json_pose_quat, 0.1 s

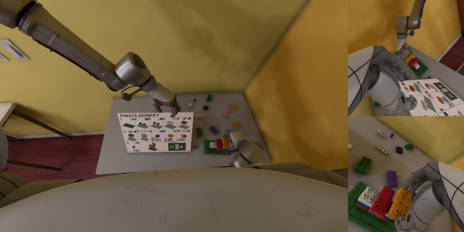R 335 -342 116, 0 0 -100, 99 -13 0, 58, tips 13 14 134, 26 87 135, 7 88 135, -11 47 60. L 415 9 375, 0 0 -100, 31 95 0, 42, tips 14 -22 134, 26 -80 135, 7 -80 135, -11 -43 71. Base. Camera 120 -6 853, 50 -3 -87, -7 -100 0
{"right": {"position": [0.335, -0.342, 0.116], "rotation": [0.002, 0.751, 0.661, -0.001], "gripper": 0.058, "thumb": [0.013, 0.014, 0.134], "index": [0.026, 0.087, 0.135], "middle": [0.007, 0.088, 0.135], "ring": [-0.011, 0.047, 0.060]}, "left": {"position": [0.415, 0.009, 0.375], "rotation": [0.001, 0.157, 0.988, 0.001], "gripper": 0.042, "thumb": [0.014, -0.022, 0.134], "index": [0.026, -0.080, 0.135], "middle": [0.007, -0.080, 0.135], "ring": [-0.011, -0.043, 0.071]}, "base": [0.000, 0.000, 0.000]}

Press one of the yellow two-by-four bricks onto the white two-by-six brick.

{"right": {"position": [0.334, -0.342, 0.117], "rotation": [0.001, 0.751, 0.660, 0.000], "gripper": 0.042, "thumb": [0.015, 0.043, 0.129], "index": [0.024, 0.073, 0.133], "middle": [0.006, 0.073, 0.132]}, "left": {"thumb": [0.014, -0.021, 0.134]}}
